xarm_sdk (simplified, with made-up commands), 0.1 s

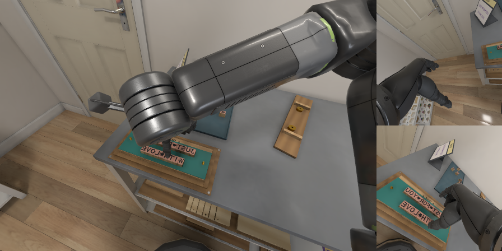R 435 -40 86, 0 -1 -100, 91 -41 0, 56, tips 15 -3 124, 15 92 127, 7 43 74, -10 40 66, -21 39 60. L 385 335 276, 0 0 -100, -100 0 0, 96, tips 15 12 123, 21 -106 124, 4 -106 125, -13 -107 122, -28 -104 102. Base. Head -12 35. Camera 198 -15 406, 64 -17 -75, -20 -98 5
right.set_servo_cartesian([435.2, -39.5, 86.3, 179.8, 0.4, 65.7])
right.set_gripper_position(492)
right.move_thumb(15.3, -2.8, 124.4)
right.move_index(15.0, 92.5, 126.8)
right.move_middle(6.5, 43.2, 73.8)
right.move_ring(-9.7, 40.2, 66.0)
right.move_little(-21.2, 38.9, 59.6)
left.set_servo_cartesian([385.0, 334.8, 275.9, 179.9, -0.2, -90.0])
left.set_gripper_position(850)
left.move_thumb(15.0, 12.0, 123.1)
left.move_index(21.1, -105.7, 124.2)
left.move_middle(4.0, -106.2, 125.3)
left.move_ring(-12.6, -106.9, 121.5)
left.move_little(-28.1, -104.4, 102.2)
base.move(0.0, 0.0, 0.0)
head.move(-11.7, 35.1)

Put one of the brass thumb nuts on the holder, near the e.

right.set_servo_cartesian([439.1, -92.6, 91.7, 179.9, 0.5, 77.1])
right.set_gripper_position(395)
right.move_thumb(15.3, 7.5, 118.9)
right.move_index(15.0, 87.0, 120.5)
right.move_middle(6.5, 43.6, 73.7)
right.move_ring(-9.8, 40.3, 65.8)
right.move_little(-21.0, 39.0, 59.1)
left.set_servo_cartesian([385.2, 333.7, 276.1, 179.9, -0.1, -90.0])
base.move(-0.2, -0.1, 0.0)
head.move(-11.6, 35.0)
